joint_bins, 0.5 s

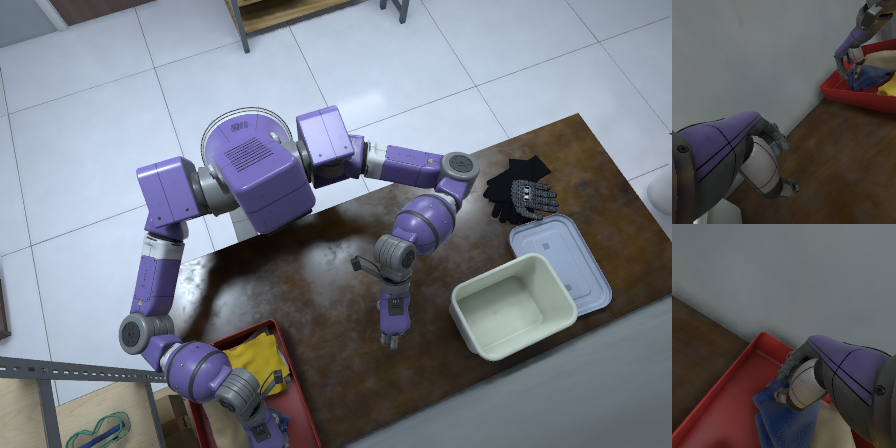R joints 102 34 -55 93 45 -81 44, 656 -131 54, 2 6 -100, 100 5 2, 7, tips 16 39 123, 24 60 125, 6 61 124, -11 43 55. L joints 119 65 -66 127 67 -76 48, 518 185 143, 10 -3 -99, -96 25 -11, 44, tips 15 -17 124, 24 -76 125, 7 -76 125, -10 -40 66. Torso joints 263. Base. Camera 611 31 1200, -33 11 -94, 33 94 0

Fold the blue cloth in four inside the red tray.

131 129 130 129 131 125 127 0 128 128 128 128 128 128 128 128 128 128 128 128 128 128 128 128 128 128 128 117 128 128 128 128 128 128 128 128 128 128 128 128 128 128 128 128
